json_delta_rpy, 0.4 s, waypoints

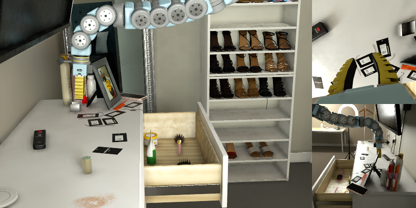R 781 79 304, 9 1 -100, 2 -100 0, 46. Base. Camera 526 1673 708, -3 -96 -27, -100 3 -2

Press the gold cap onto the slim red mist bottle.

{"arm": {"position": {"x": -34.3, "y": 148.7, "z": -9.5}, "rotation": {"roll": -0.1, "pitch": -14.7, "yaw": 8.7}}}
